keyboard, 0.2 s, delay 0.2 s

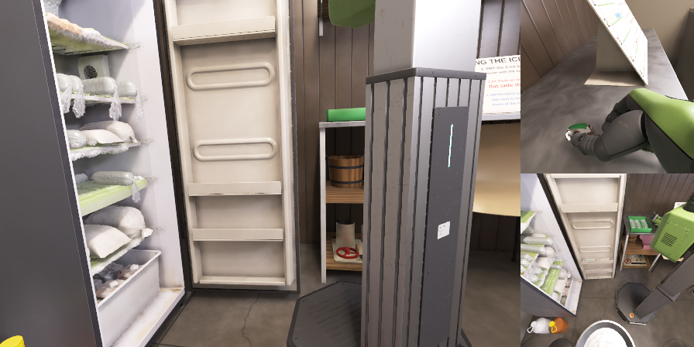R 662 -9 1425, 7 75 65, 97 11 -23, 29, tips 55 27 119, 21 71 125, 4 71 125, -12 67 119. Base. Camera 882, -1 19 98, 100 5 0

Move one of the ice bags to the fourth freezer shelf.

> r3 s1 x1 thumb 0 0 1 ring 0 1 1
